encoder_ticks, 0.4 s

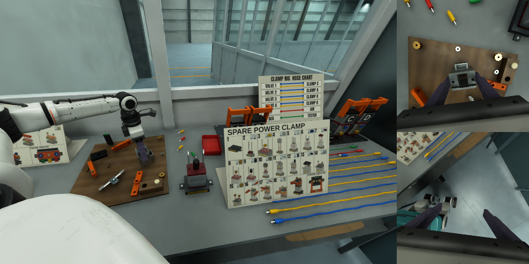R joints 144 76 -101 129 -52 113 -120, 260 -310 328, 0 0 -100, 0 -100 0, 128. L joints 89 89 -97 95 89 -81 -17, 369 543 73, 0 0 -100, -38 -92 0, 72. Torso joints 377. Base. Head 36 36. Camera 141 52 541, 65 47 -59, 59 -81 0
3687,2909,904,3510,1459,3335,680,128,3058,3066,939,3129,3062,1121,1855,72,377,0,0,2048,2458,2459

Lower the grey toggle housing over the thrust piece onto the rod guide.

3687,2910,904,3511,1459,3335,680,128,3122,2985,1029,3187,3087,969,2191,62,377,0,0,2048,2458,2459
